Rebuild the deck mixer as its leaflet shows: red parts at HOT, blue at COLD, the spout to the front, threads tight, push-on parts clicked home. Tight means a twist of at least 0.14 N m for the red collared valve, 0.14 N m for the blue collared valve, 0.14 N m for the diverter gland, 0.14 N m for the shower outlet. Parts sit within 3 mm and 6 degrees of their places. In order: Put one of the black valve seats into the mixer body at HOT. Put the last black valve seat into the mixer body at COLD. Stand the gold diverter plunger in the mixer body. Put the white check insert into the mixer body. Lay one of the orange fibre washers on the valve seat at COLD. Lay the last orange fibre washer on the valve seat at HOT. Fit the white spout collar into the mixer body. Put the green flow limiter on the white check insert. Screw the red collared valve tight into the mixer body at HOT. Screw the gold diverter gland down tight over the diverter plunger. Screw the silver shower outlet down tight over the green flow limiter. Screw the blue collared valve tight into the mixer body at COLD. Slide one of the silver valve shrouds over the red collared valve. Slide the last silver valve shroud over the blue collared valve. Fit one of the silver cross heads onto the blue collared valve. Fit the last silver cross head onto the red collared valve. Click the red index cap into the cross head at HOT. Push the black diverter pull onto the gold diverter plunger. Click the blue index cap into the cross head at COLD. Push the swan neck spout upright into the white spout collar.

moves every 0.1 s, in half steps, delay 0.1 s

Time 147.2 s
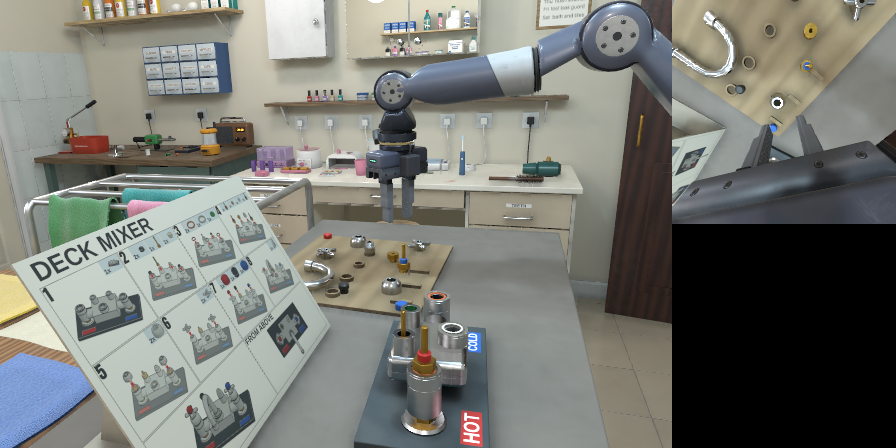C516 R525568487500600499577501563036e603492460

R505552620502460500500
R507558615500460500500
R507564601500462502500
R505570581500468502500
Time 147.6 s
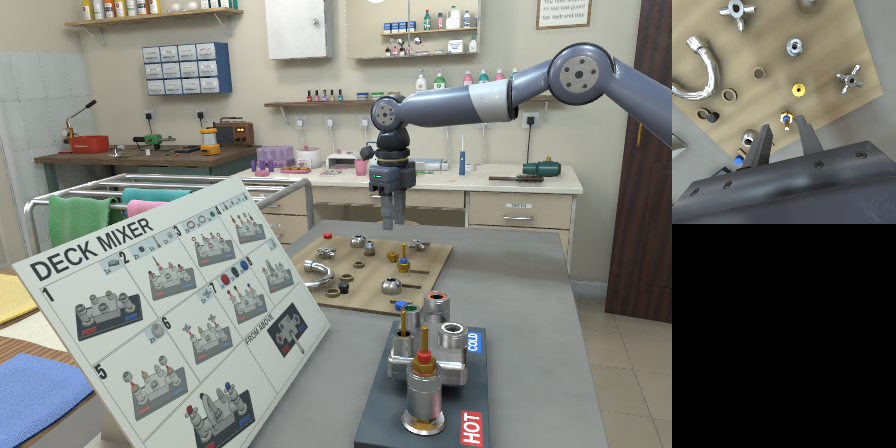C516 R526581512500600499555501584036e599506474

R504560546
R503546516502496500500
R502522502
hold
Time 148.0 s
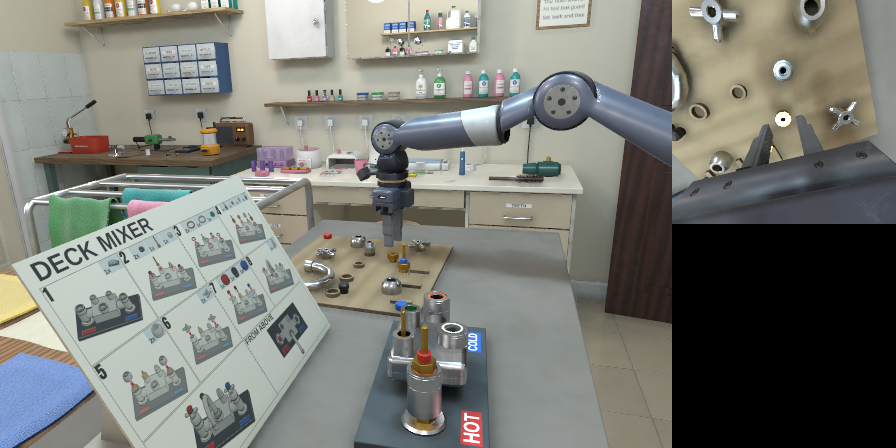C516 R526591518500600499549501587036e598514478

hold
R502498500
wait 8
R502512498
R502524498
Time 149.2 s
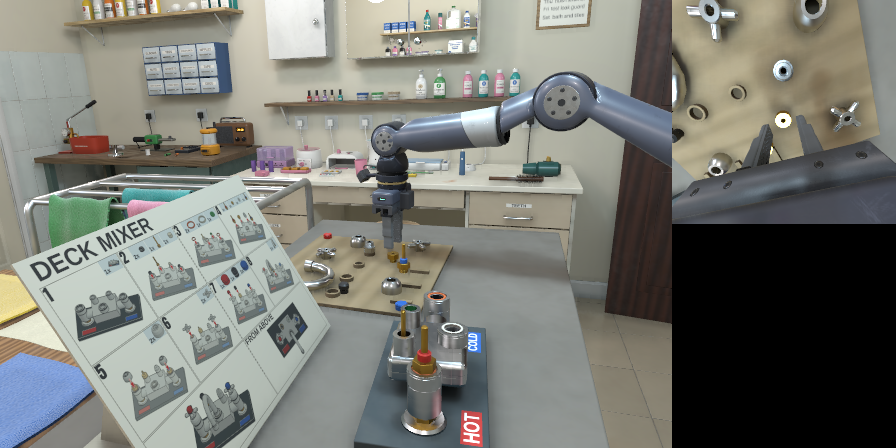C516 R526592518500600499549501587036e598514478

R502526500
R502522500
R502516500
R502512500
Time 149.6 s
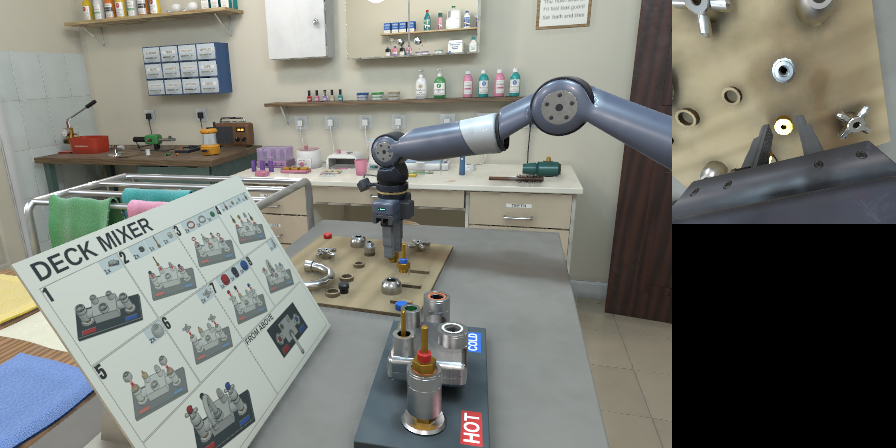C516 R526597518500600499549501587036e597516478

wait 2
R502498500
hold
R502498500500498500463
hold
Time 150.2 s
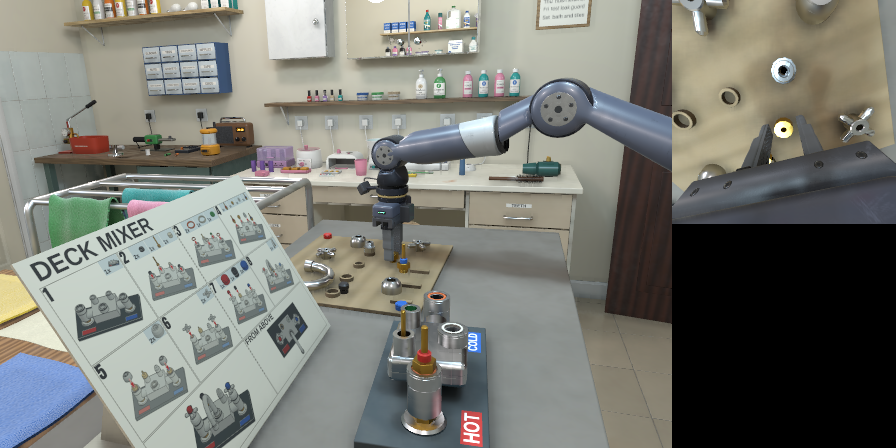C516 R526598518500600499549501587036e597516478

hold
hold
hold
hold
R502476500
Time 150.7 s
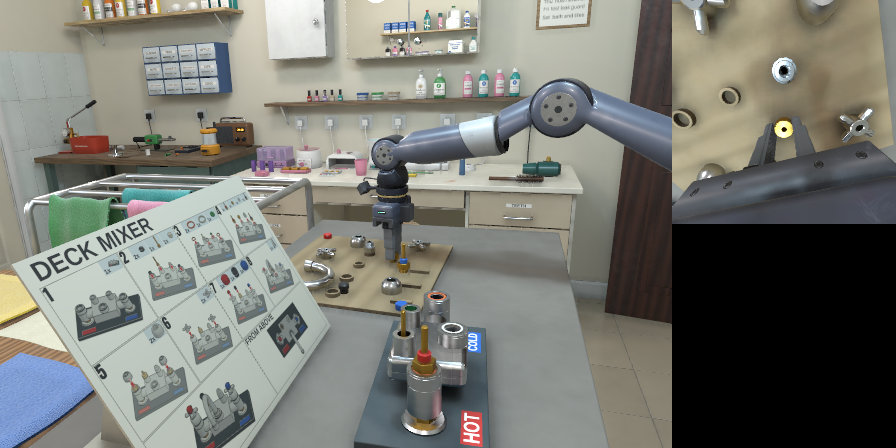C516 R526598518500600499548501588025e597516478

R501450494500496502500
R500428471500466502500
R498422445500434500500
R496426423500418498500
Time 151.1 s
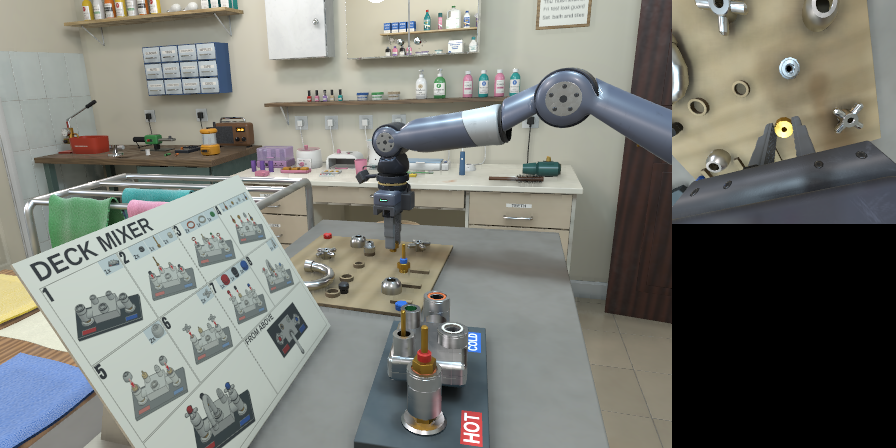C516 R526587514499600499532501595025e599507474

R495438409500412498500
R495448401500412500500
R495454401500412500500
R493460401500412500500
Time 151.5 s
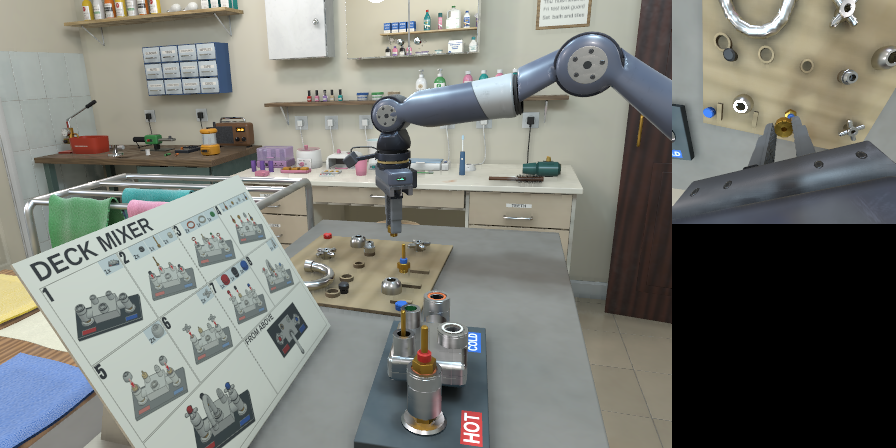C516 R524574494499600500468500595025e601495462

R492462397500412500500
R494466397498414500500
R496468395498412498500
R494472397500414500500
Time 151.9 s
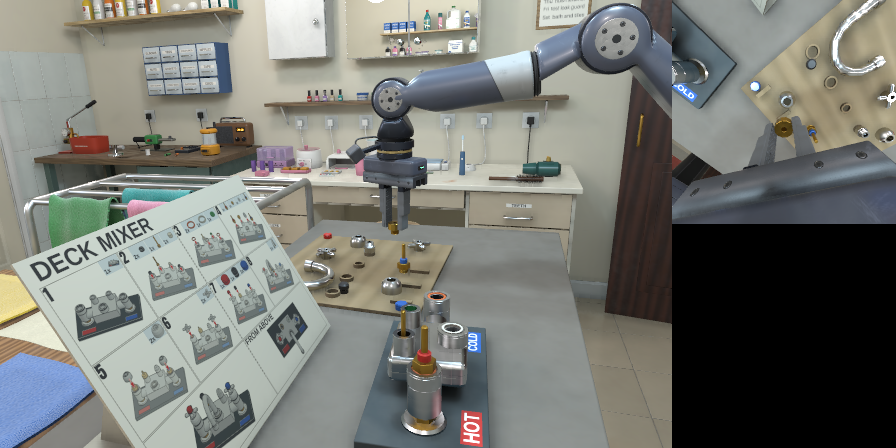C516 R522567471500600499416500554025e603489451

R493472393500412500500
R494476395500412500500
R494478395500412500500
R494480395498414500500
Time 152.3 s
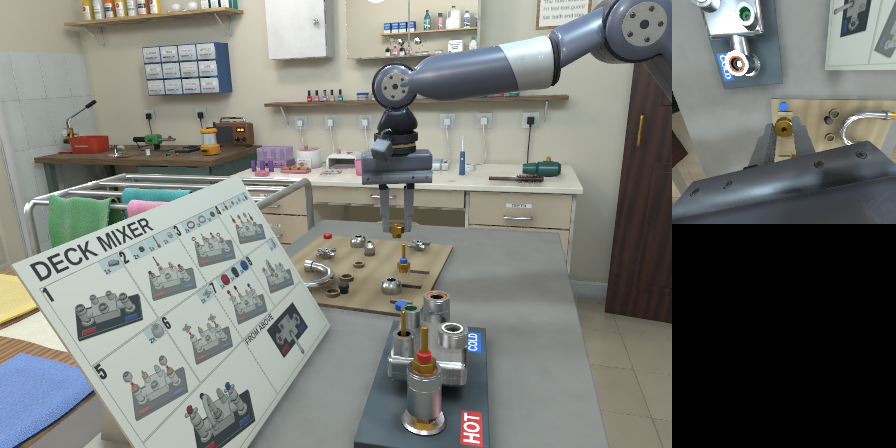C516 R521561448500600500401500490025e603486440

R495482393498412500500
R496488395500414500500
R493490393500414500500
R493494391498412500500
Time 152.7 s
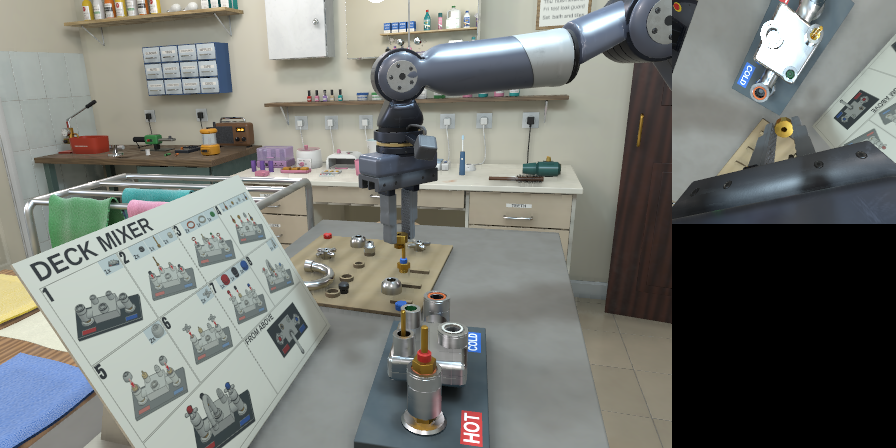C516 R519558424500600500428500431025e602488429

R496500395498412500500
R497512400500418500500
R496522415500428500500
R498532445498456500500
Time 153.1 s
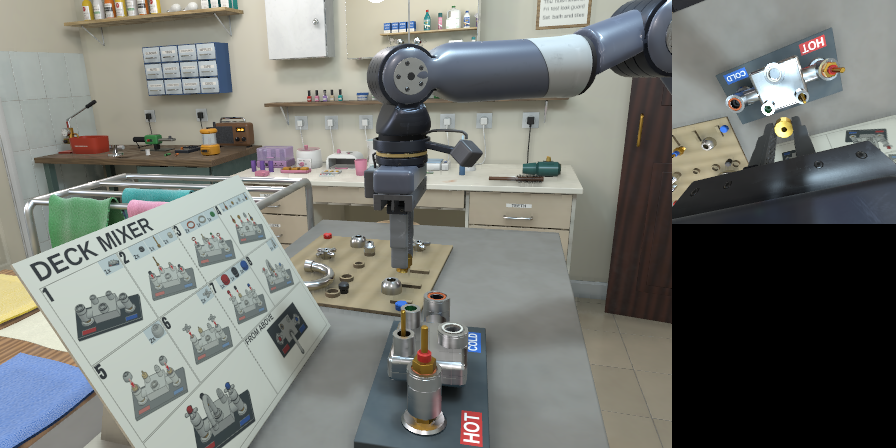C516 R517560402501600500483500401025e599494419

R501534477
R501520496498498500500
hold
R502496502500500502500
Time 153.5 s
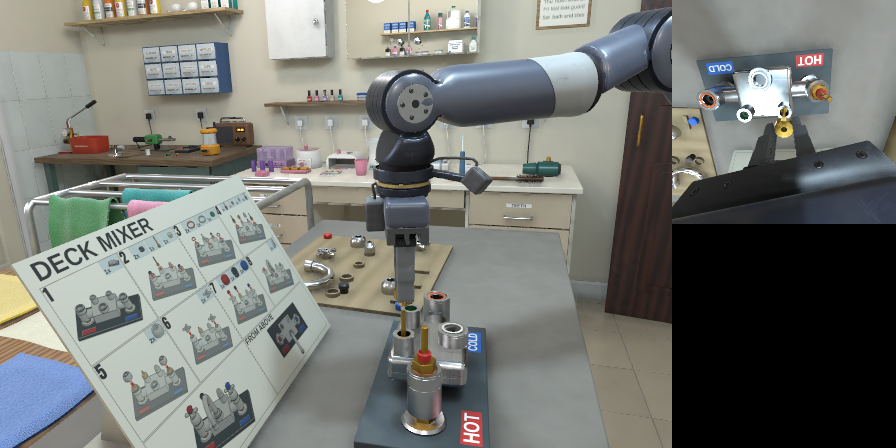C516 R517566396501600499496499400025e598496417

hold
hold
hold
hold
hold
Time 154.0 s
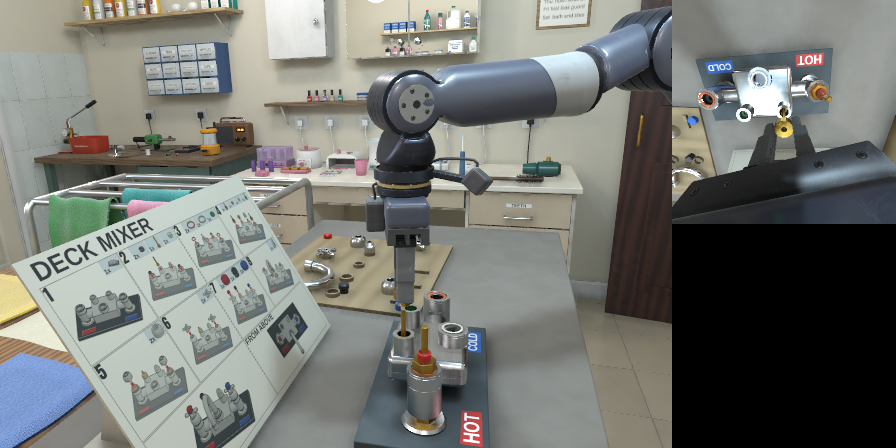C516 R517566396500600499496499400025e598495417

R502506502
R502512502
R502514502
R502510502
R502504502
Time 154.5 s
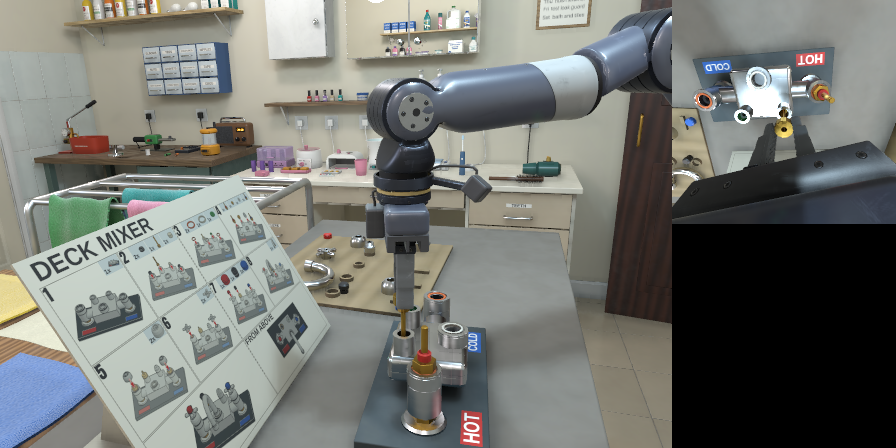C516 R517569396500600499496499400025e598496417

hold
hold
R502512502
R502526502
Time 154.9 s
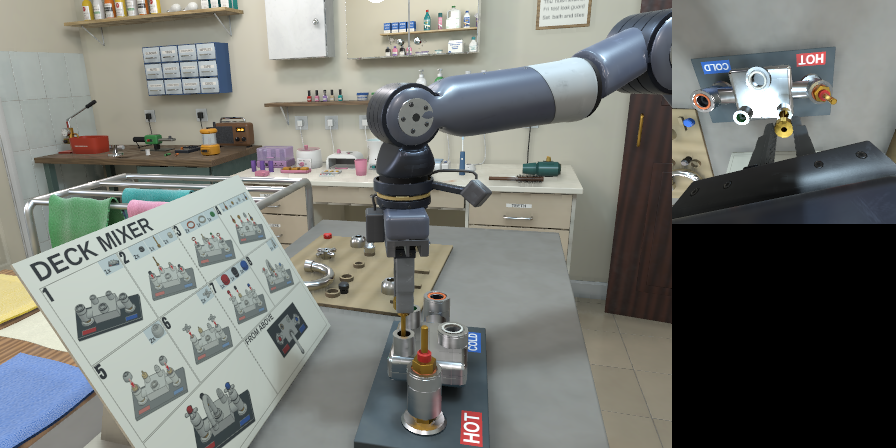C516 R517569396500600499496499400025e598496417

R502530502
R504526501
R504520501
R502512502
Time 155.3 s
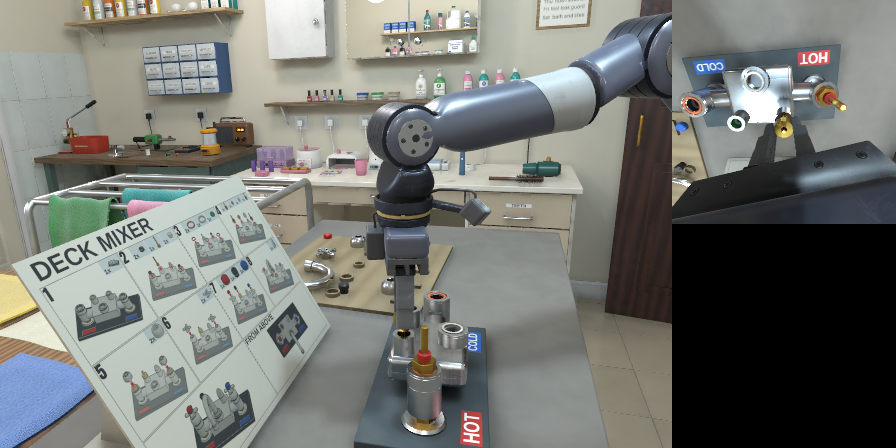C516 R517576396500600499496499400025e597498417

R502506502
hold
hold
R502502502500546500500
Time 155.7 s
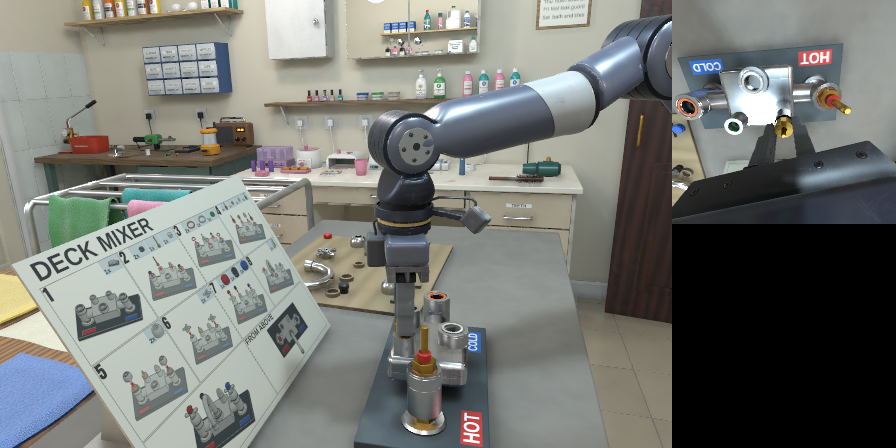C516 R517577396500600499492499400025e597498417

R502500502500592500500
R502500502500610500500
R502500502500610500500
R502500502500610500500
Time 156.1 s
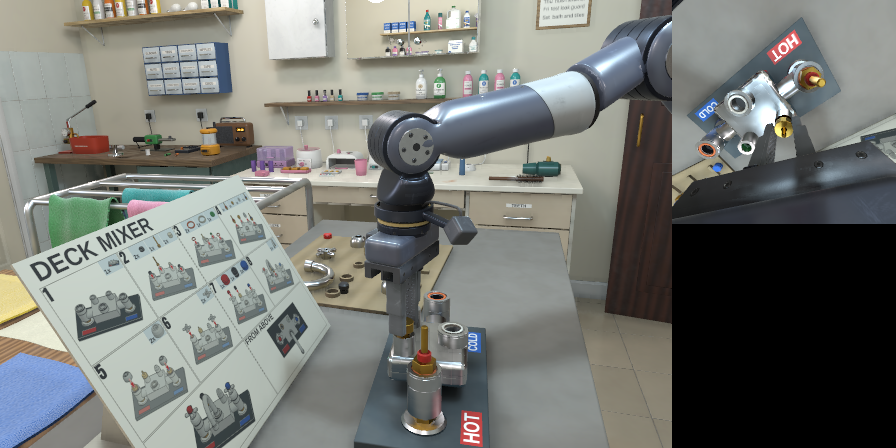C516 R517577396500600499428500430025e597498417

R502500502500610500500
R502500502500610500500
R502498502498610500500
R502498502498610500500
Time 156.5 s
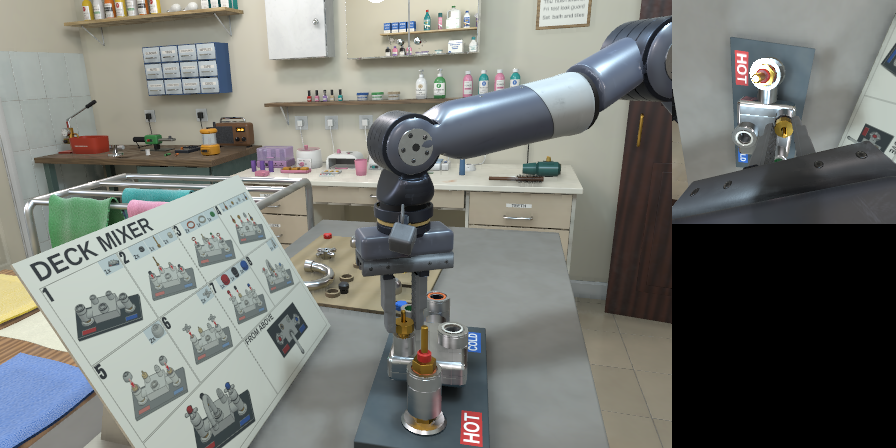C516 R517577396500600499400500506025e597498417

R502498502500608500500
R502498502500610500500
R502498502500610500500
R502498502500608500500
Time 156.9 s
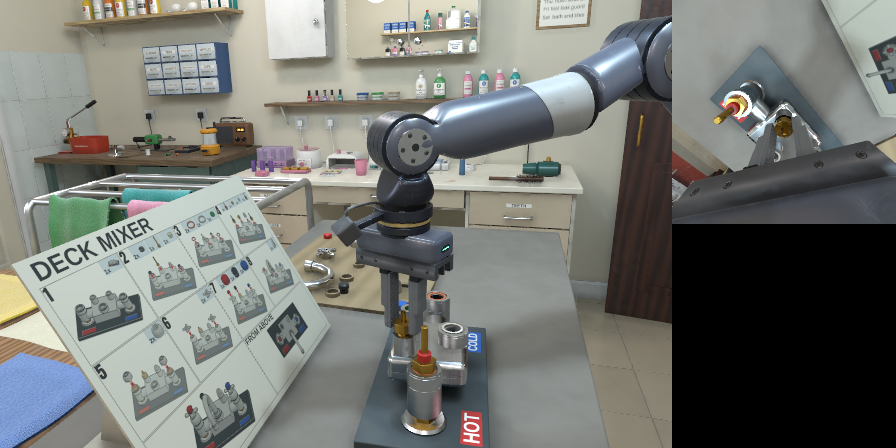C516 R517577396500600499437501577025e597498417

R502500502500610500500
R502500502500610500500
R504500501500610500500
R504500501500610500500
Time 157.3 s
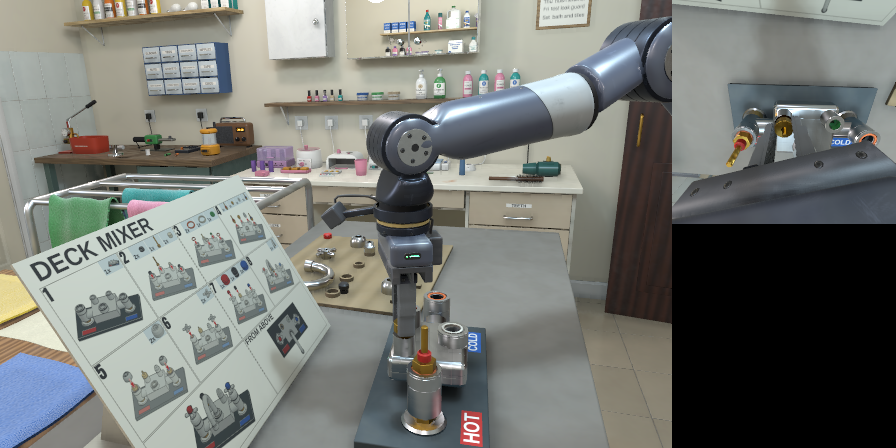C516 R517577396500600499515501599025e596498417

R504500501500608500500
R502498502500610500500
R502498502500610500500
R502498502500610500500
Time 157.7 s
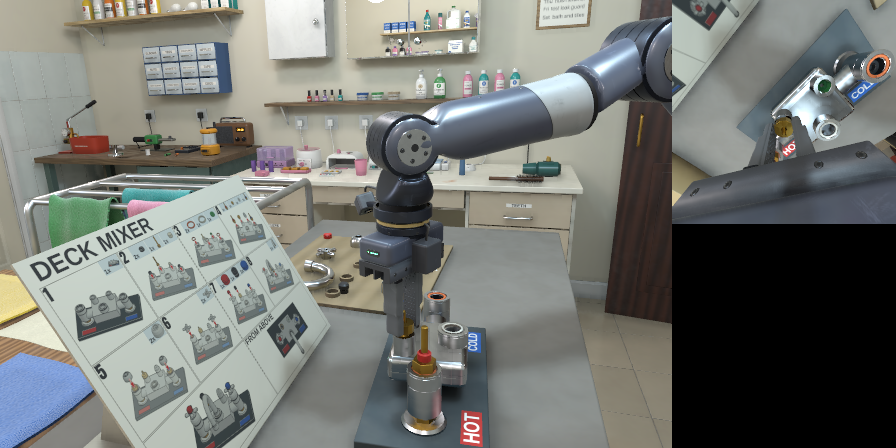C516 R517577396500600499582500557025e596499417

R502498502500610500500
R502500502500610500500
R502500502500610500500
R502500502500608500500
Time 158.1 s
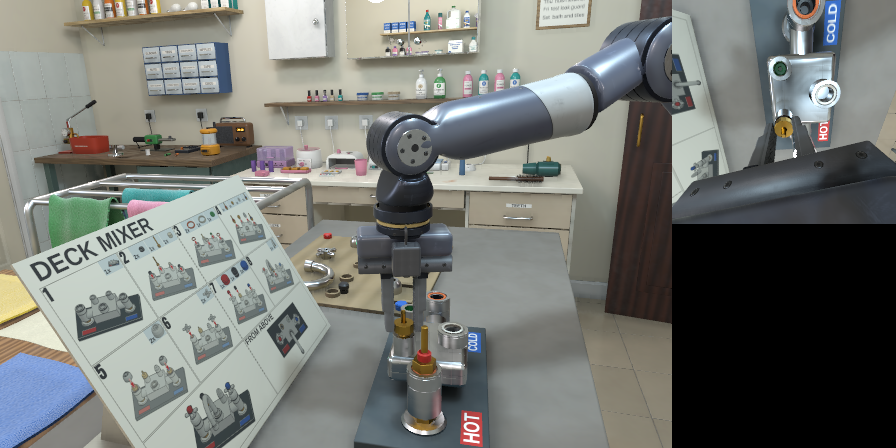C516 R517577396501600499597499477025e596499417

R502500502500608500500
R502500502500610500500
R502500502500602500500
R502498502500564500500
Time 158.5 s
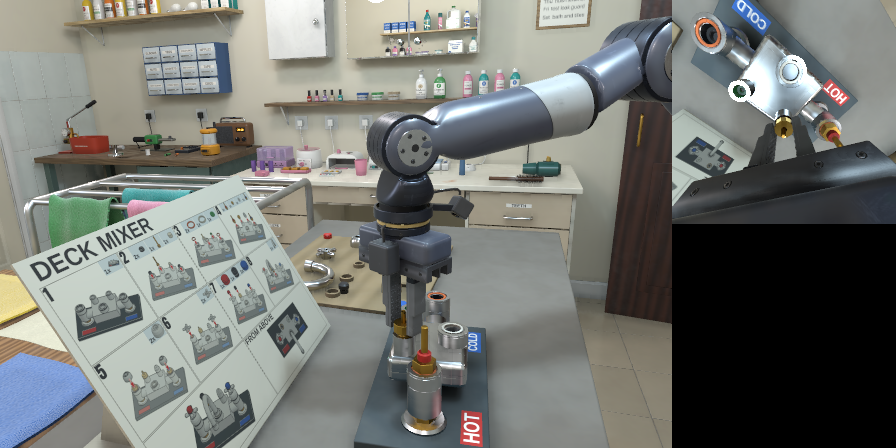C516 R517577396500600499551499414025e596498417

R502498502500524500500
hold
hold
R502500502500500500510
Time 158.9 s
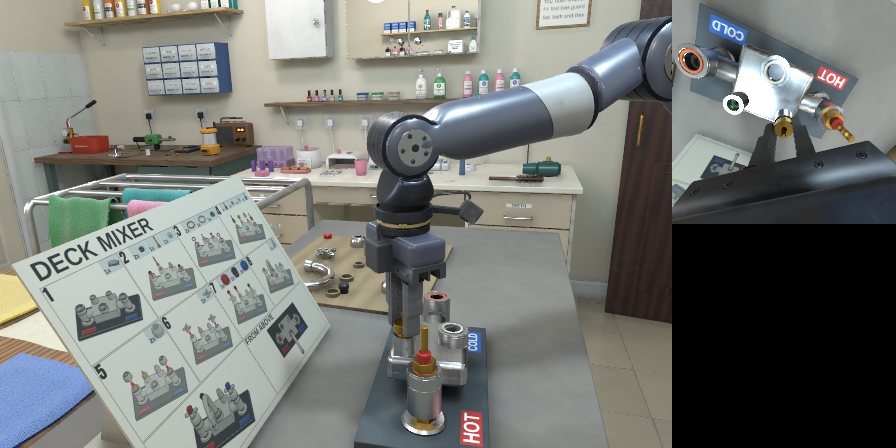C516 R517577396500600499542499409025e596498417

R502500502500500500508
hold
hold
R502496502500492500500
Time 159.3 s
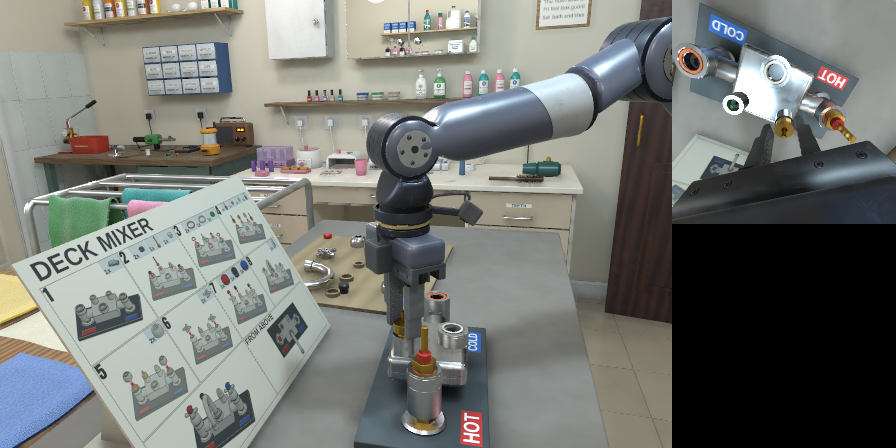C516 R517578396501600499542499409033e596499417

R502496502500454500500
R502498502500414500500
R502498502500394500500
R502498500500392500500
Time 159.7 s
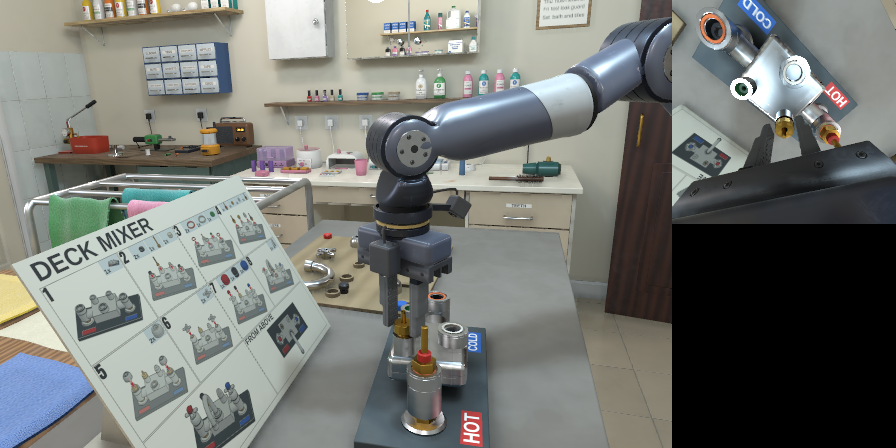C516 R517577397501600500583499444033e596499417

R502498500498392500500
R502498502498392500500
R503496503500392502500
R504498501500392502500
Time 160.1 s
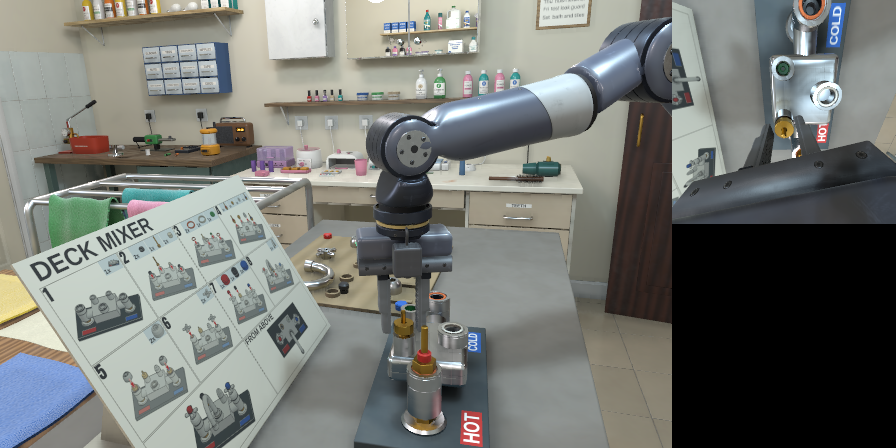C516 R517577397500600499597500522033e597498417

R504498499500392500500
R502498502500390498500
R502498502500392500500
R502498502500390500500
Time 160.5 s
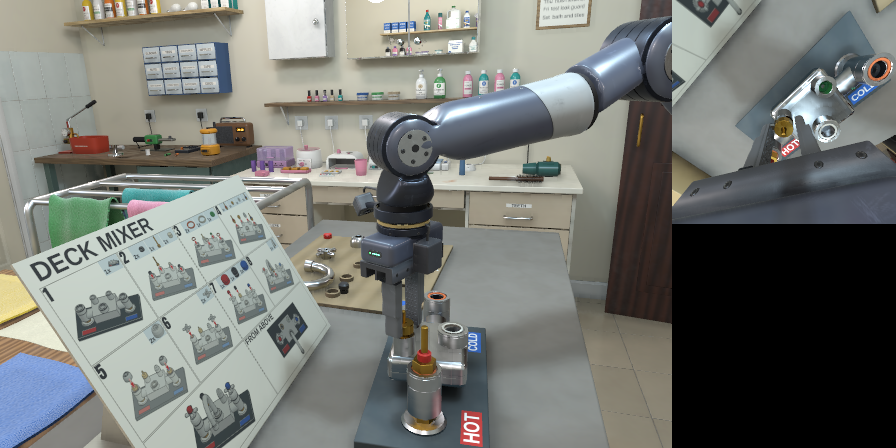C516 R517577396500600499550501586033e597498417

R502498502500390500500
R502500502500392500500
R502498502500392500500
R502496502500390500500
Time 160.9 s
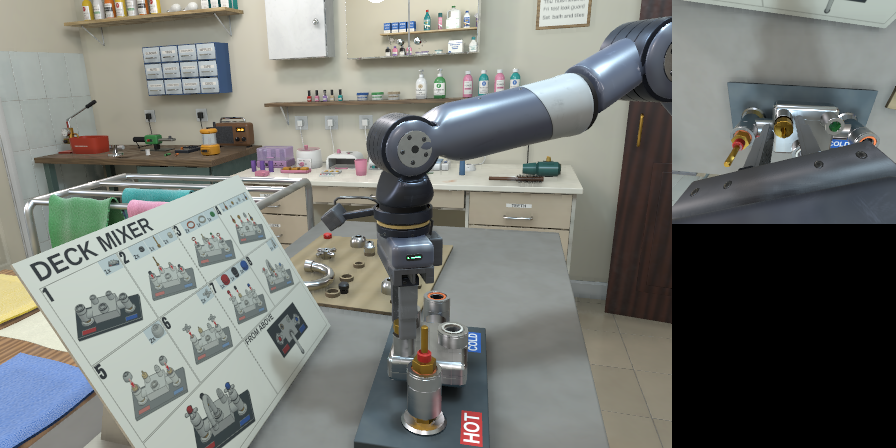C516 R517577396501600499470501596033e596499417

R502498502500392500500
R502498502500392500500
R502498502500390500500
R502498500500390502500
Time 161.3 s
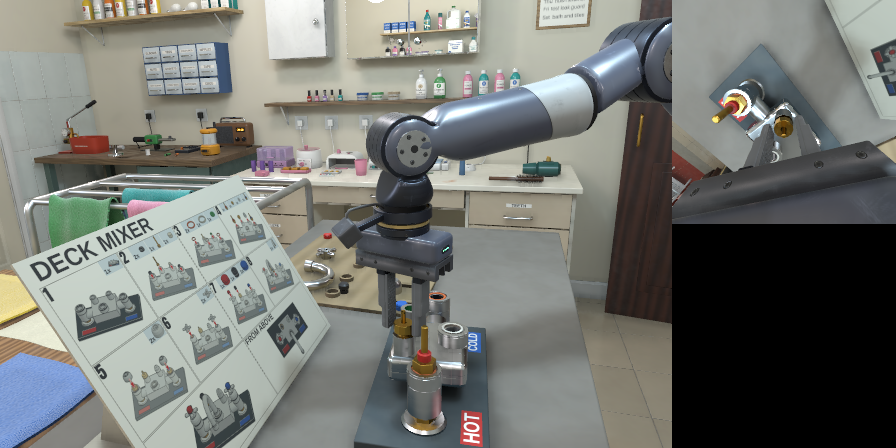C516 R517577397501600499410501543033e596499417

R502498500500392502500
R504496501500392500500
R502498502500392500500
R502498502500394500500
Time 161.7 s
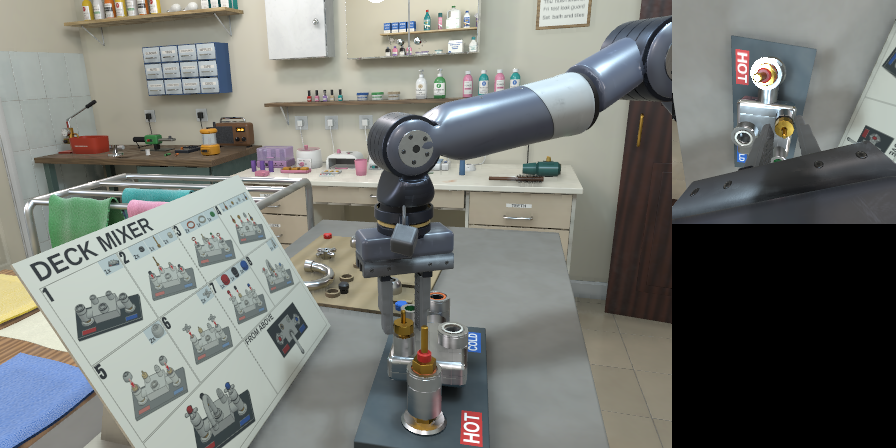C516 R517577396500600499407500464033e597498417

R502498502500390500500
R502498502500390500500
R502498502500390500500
R502498502500400500500
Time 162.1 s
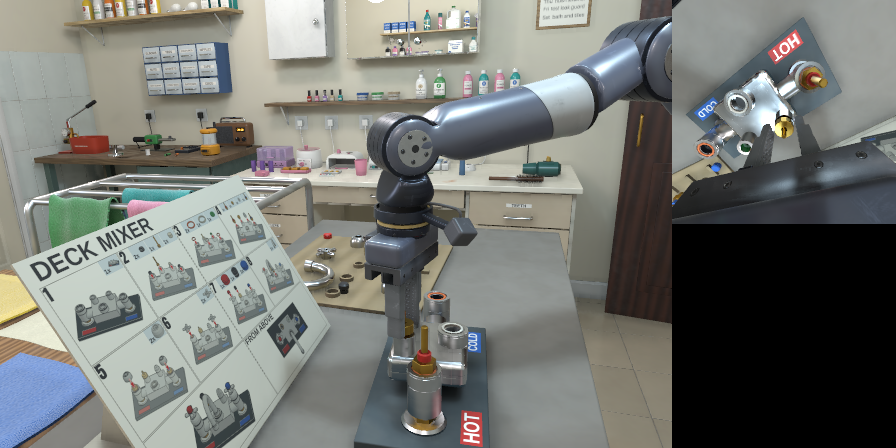C516 R517577396500600499464500407033e596499417

R502498502500438500500
R502498502500478500500
hold
hold
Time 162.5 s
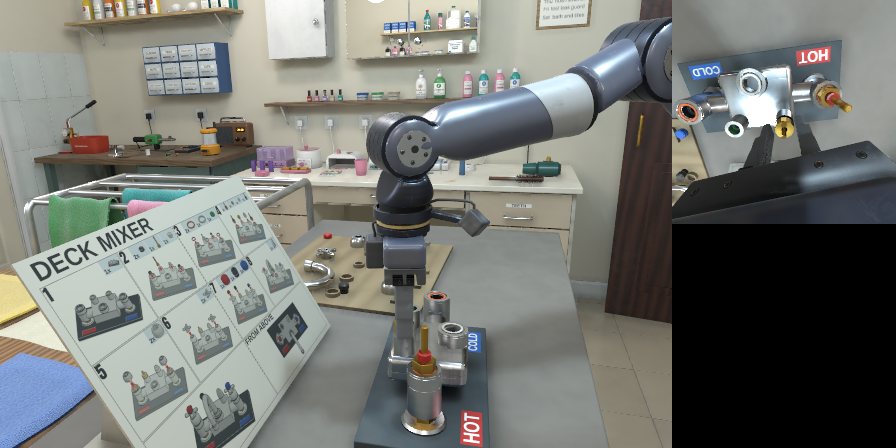C516 R517577396501600500491500400033e596499417

R502498502498500500467
hold
hold
hold
R502498502500508502500
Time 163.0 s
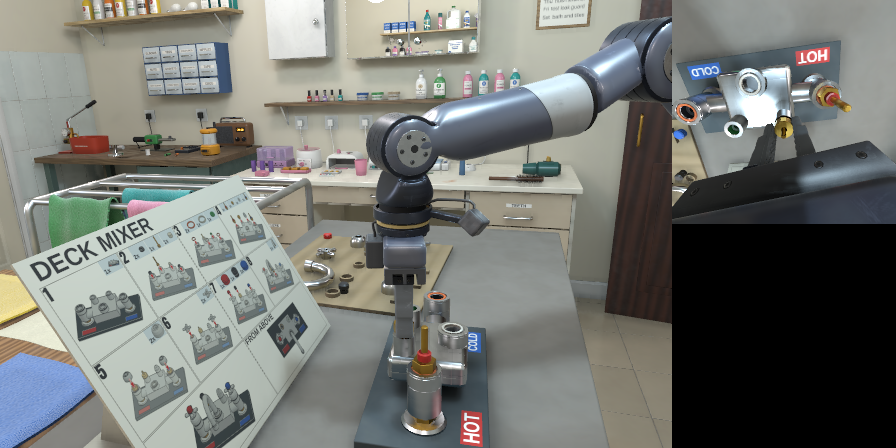C516 R517577396501600499491499400025e596499417

R502498502500546500500
R502498502500586500500
R502498502500604500500
R502498502500608500500
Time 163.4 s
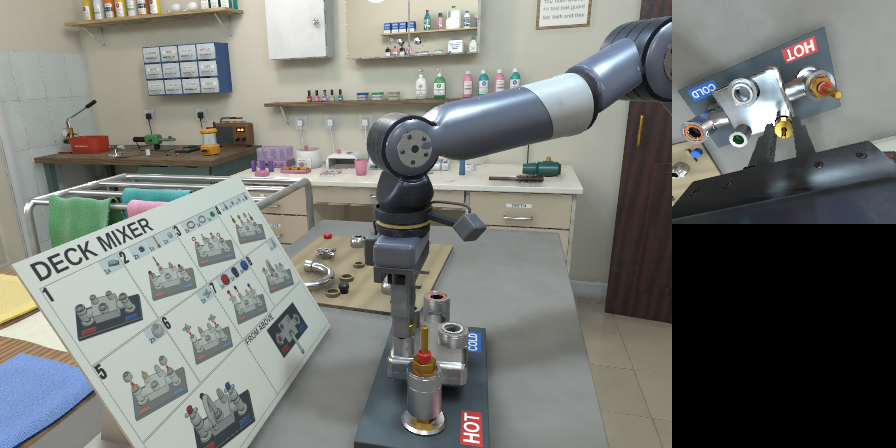C516 R517577396500600499441499419025e597498417

R502498502500610500500
R502498502500608500500
R502498502500608500500
R502498502500608500500
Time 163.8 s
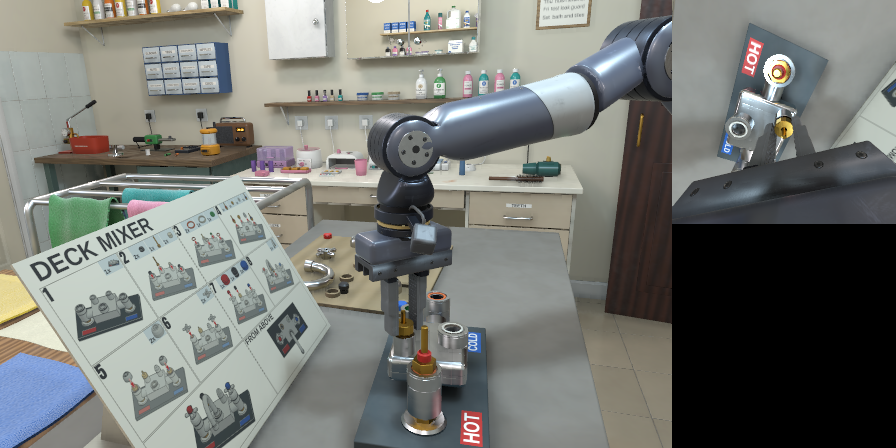C516 R517578396500600499402500478025e597498417

R502498502500610500500
R502498502500610500500
R502498502500608500500
R502498502500608500500
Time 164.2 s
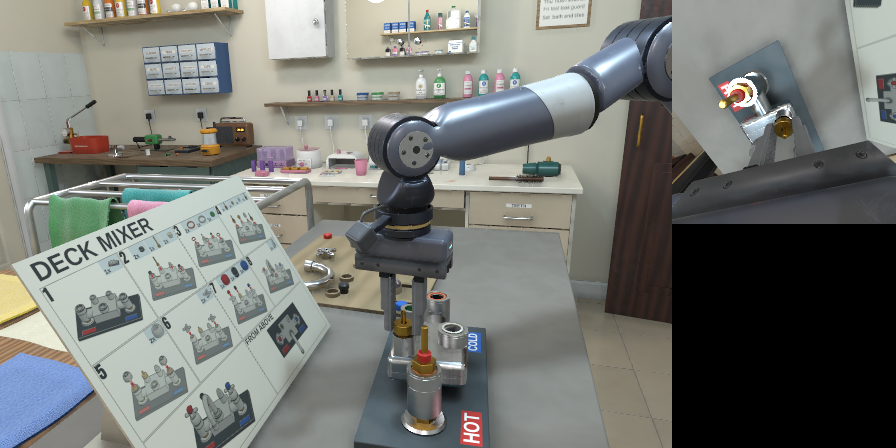C516 R517578396500600499418500557025e597498417

R502498502500608500500
R502498502498610500500
R502498502498608500500
R502498502500608500500
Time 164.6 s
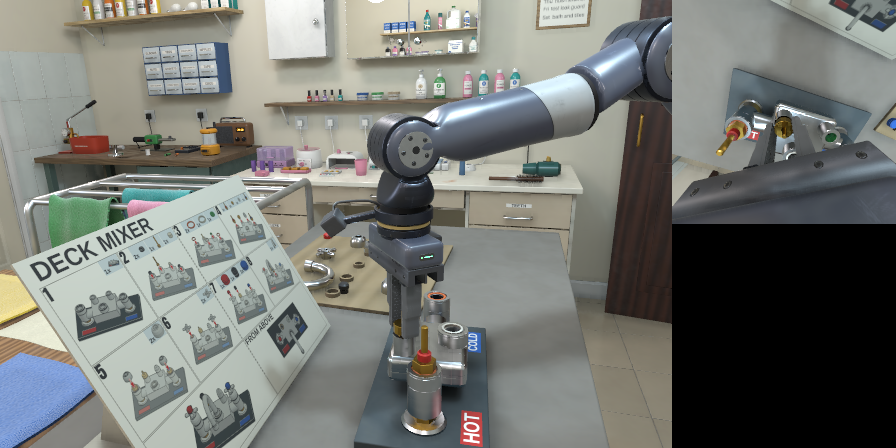C516 R517578396500600499496501600025e597498417

R502498502500610500500
R502498502498608500500
R502498502498608500500
R502498502500610500500
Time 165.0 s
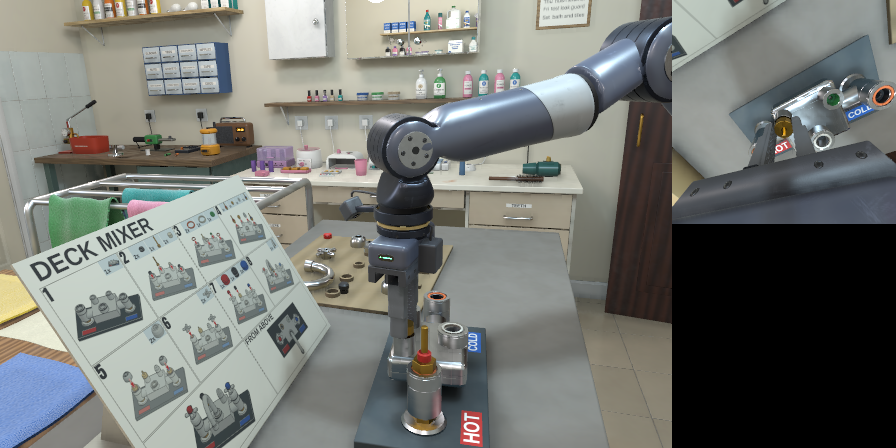C516 R517578396500600499563500578025e596499417

R502498502500608500500
R502498502498608500500
R502498502500610500500
R502498502500608500500
